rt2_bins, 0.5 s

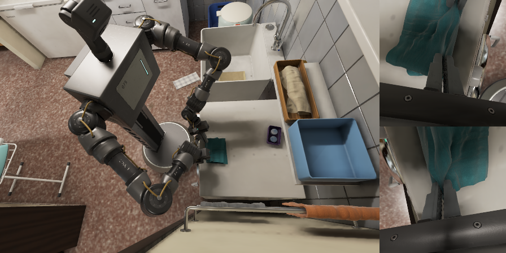R 491 -145 45, 37 16 -91, 84 36 41, 5. L 451 -50 48, 53 -40 -75, -84 -36 -40, 4. Base. Camera 592 -356 1042, -24 33 -91, 93 34 -12

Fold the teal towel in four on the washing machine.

0 121 127 127 133 118 128 242 121 127 126 133 119 128 243 128 128 128
